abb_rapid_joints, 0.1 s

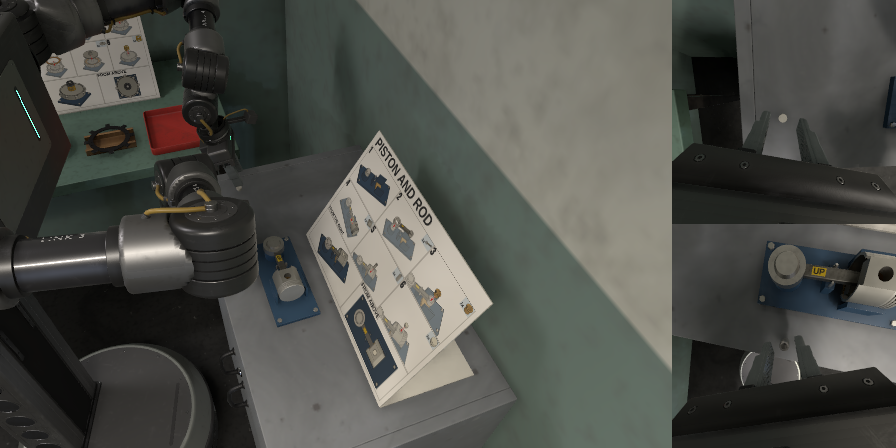R joints 90 0 -112 115 -64 -26 -18, 415 22 45, 24 20 -95, 63 -78 0, 30. L joints 91 42 -115 132 -71 -30 0, 424 276 51, 26 1 -96, 5 -100 1, 38. Torso joints 829. Camera 537 -639 898, 9 66 -75, 99 -9 4
T_ROB_R: MoveAbsJ [90.0,-0.3,-111.9,114.5,-64.2,-26.3,-17.5], vmax, fine, tool0;
T_ROB_R: g_MoveTo 30.3;
T_ROB_L: MoveAbsJ [91.2,42.3,-114.8,132.4,-71.0,-30.5,0.3], vmax, fine, tool0;
T_ROB_L: g_MoveTo 37.7;
Set_torso [828.9];

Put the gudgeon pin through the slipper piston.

T_ROB_R: MoveAbsJ [89.4,-0.3,-112.2,113.9,-63.9,-26.8,-18.1], vmax, fine, tool0;
T_ROB_L: MoveAbsJ [91.2,42.4,-114.8,132.5,-71.0,-30.5,0.2], vmax, fine, tool0;
